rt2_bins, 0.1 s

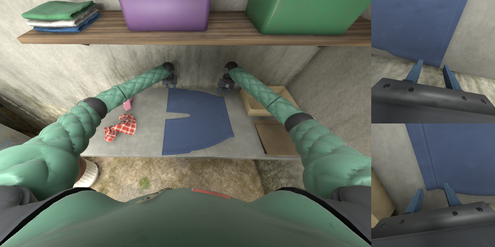R 895 -297 897, 0 0 -100, 0 100 0, 50. L 970 118 898, 31 0 -95, 0 100 0, 50. Base. Head 0 55. Camera 140 -2 1572, 56 0 -83, 0 -100 0

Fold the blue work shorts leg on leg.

0 128 128 127 128 128 128 140 129 128 127 128 128 128 139 128 128 128 128 128
